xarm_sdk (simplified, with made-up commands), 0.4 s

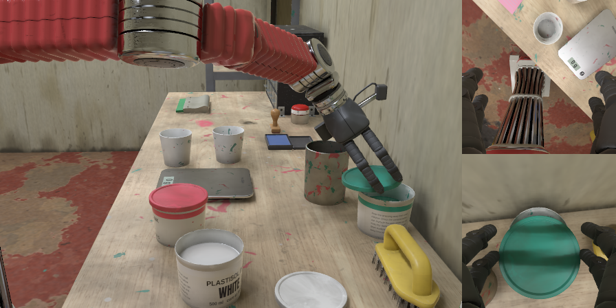R 591 -668 126, 39 -46 -80, -77 -64 0, 98, tips 18 -57 146, 18 57 146, -18 60 146, -18 -60 146. L 497 -87 317, 0 0 -100, 0 -100 0, 126, tips 18 74 147, 18 -74 147, -18 -74 147, -18 74 147. Camera -166 -1009 436, 68 65 -34, 69 -73 0
right.set_servo_cartesian([590.8, -667.8, 126.2, 179.9, -37.0, -49.9])
right.set_gripper_position(664)
right.move_thumb(18.4, -57.1, 146.4)
right.move_index(18.4, 57.3, 146.5)
right.move_middle(-18.4, 59.5, 146.3)
right.move_ring(-18.4, -59.6, 146.2)
left.set_servo_cartesian([497.0, -87.1, 317.3, 180.0, 0.1, 0.0])
left.set_gripper_position(850)
left.move_thumb(18.4, 74.0, 146.6)
left.move_index(18.4, -74.1, 146.5)
left.move_middle(-18.4, -74.1, 146.5)
left.move_ring(-18.4, 74.1, 146.5)

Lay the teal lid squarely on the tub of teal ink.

right.set_servo_cartesian([607.0, -685.6, 117.5, 180.0, -37.0, -49.9])
right.set_gripper_position(666)
right.move_thumb(18.4, -57.1, 146.1)
right.move_index(18.4, 57.6, 146.4)
right.move_middle(-18.4, 37.5, 147.3)
right.move_ring(-18.4, -37.6, 147.2)
left.set_servo_cartesian([497.0, -87.1, 317.3, 180.0, 0.0, 0.0])
